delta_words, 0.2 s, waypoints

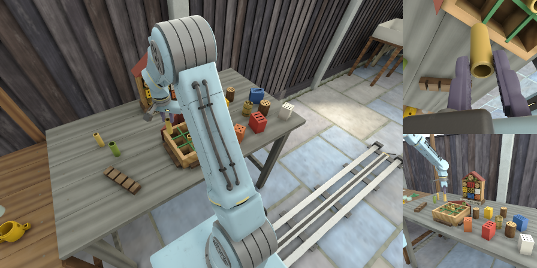R -147 538 575, 0 100 1, 98 0 -21, 22. Base. Camera 716, 0 74 67, 100 0 0

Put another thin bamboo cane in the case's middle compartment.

R right 51 up 2 away 18 tipaway 0 close 10 B500500500
